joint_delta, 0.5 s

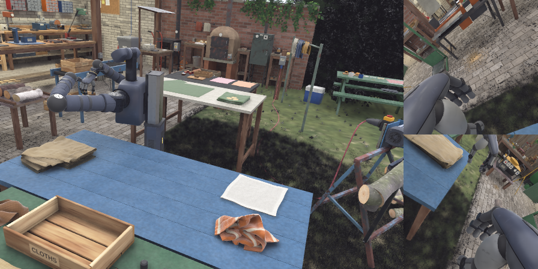R joints 72 54 -44 122 100 -85 -4, 419 -151 1013, 1 0 -100, 35 94 1, 42, tips 15 18 124, 21 75 126, 4 75 125, -12 76 122, -28 77 109. L joints 101 56 -79 130 74 -85 65, 455 161 1002, 0 0 -100, -98 18 0, 42, tips 15 -18 124, 21 -75 125, 4 -75 125, -12 -75 122, -28 -78 109. Torso joints 589. Base. Camera -609 1848 1621, 8 -92 -38, -99 -12 9

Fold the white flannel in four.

R505492496494501493499501t500500501i500500500m500500500r500500500l500500500 L500503500503499497503500t500500499i500500500m500499500r500500500l500500500 B500500456
